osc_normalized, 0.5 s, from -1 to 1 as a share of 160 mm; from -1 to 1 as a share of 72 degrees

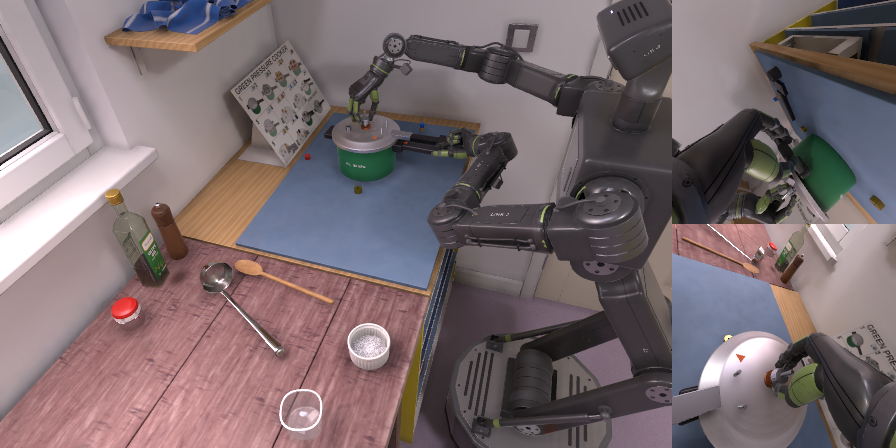R 651 -267 185, 2 -1 -100, 70 71 1, 19, tips 15 29 124, 24 62 125, 6 63 125, -10 43 56, -22 42 51. L 419 -254 115, 95 2 -30, 7 96 27, 24, tips 15 -27 124, 24 -65 125, 7 -67 125, -10 -43 56, -22 -42 51. Base. Camera 230 899 877, 32 -67 -67, -93 -37 -7

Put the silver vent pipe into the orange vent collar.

[0.007, -0.015, -0.037, 0.000, 0.002, -0.276, 0.92, 0.000, 0.000, 0.000, 0.000, 0.000, 0.000, 0.000, 0.000, 0.000, 0.000, 0.000, 0.000, 0.000, 0.000, 0.000, 0.000, 0.000, 0.000, 0.000, 0.000, 0.000, 0.81, 0.009, -0.005, -0.003, 0.000, 0.000, 0.000, 0.000, 0.000, 0.000, 0.000, 0.000, 0.000, 0.000, 0.000, 0.000, 0.000, 0.000, 0.000]
